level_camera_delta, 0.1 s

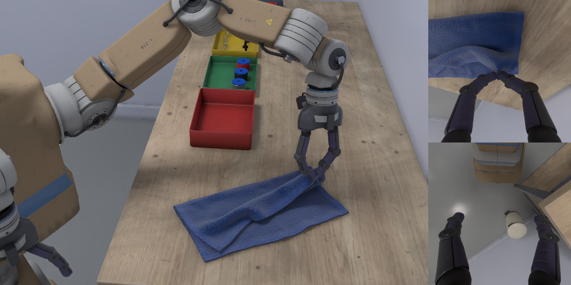R -301 635 487, 0 100 0, 78 0 63, 126, tips 0 -74 146, 0 74 147. L 206 621 769, 2 97 -22, 93 6 35, 0, tips 0 5 146, 0 -11 146. Camera 1603, 0 58 81, 100 0 0

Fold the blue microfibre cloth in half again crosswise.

R500500500 L514519484499500499500t500469479i500545466
